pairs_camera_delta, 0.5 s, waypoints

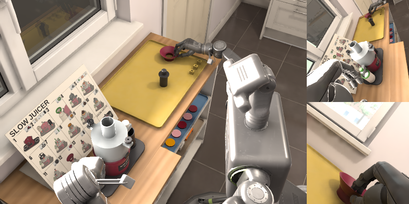R 127 -253 1745, -69 34 65, -68 -62 -40, 3, tips 15 37 124, 24 52 126, 7 57 125, -10 40 66, -21 39 60. L -147 224 883, 0 67 74, 7 74 -67, 32, tips 15 -23 124, 24 -70 125, 6 -70 125, -10 -40 66, -22 -39 59. Base. Camera 1957, 0 -68 -74

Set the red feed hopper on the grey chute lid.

R: position x=-6 y=-4 z=-23 rotation rx=-0.1 ry=-0.7 rz=-0.7 grip=-3 thumb thumb_x=+1 thumb_y=+12 thumb_z=-4 index index_x=-2 index_y=-6 index_z=-2 middle middle_x=-1 middle_y=-7 middle_z=-2 ring ring_x=+0 ring_y=+0 ring_z=-3 little little_x=+0 little_y=+0 little_z=-2 | L: position x=+0 y=+0 z=+0 rotation rx=+0.0 ry=+0.1 rz=+0.0 grip=+1 thumb thumb_x=+0 thumb_y=+0 thumb_z=+0 index index_x=+0 index_y=+0 index_z=+0 ring ring_x=+0 ring_y=+0 ring_z=+0 little little_x=+1 little_y=+0 little_z=-1 | base forward=+0 left=+0 turn_left=+0.0
